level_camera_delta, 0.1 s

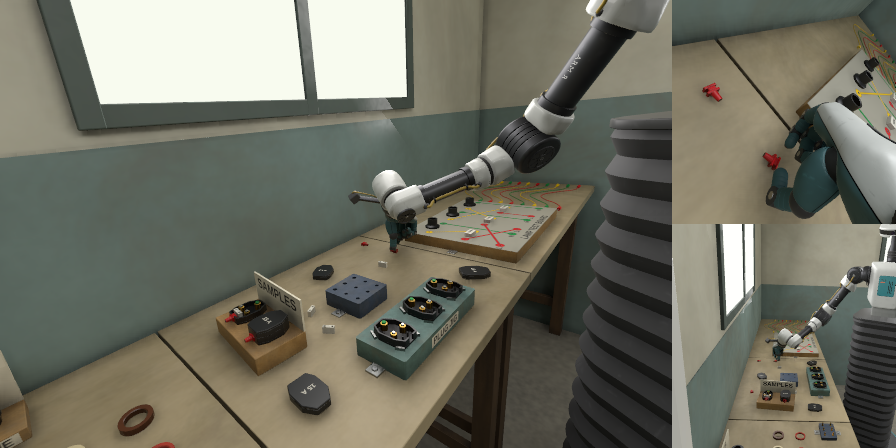R 144 359 870, 0 100 0, 40 0 91, 14, tips 17 26 106, 17 67 108, 6 43 74, -10 40 66, -22 39 59. Base. Camera 375, -3 30 95, 100 9 0

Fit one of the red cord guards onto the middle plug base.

R499510500500509500501t500500500i500500500m500500500r500500500l500500500 B500500500
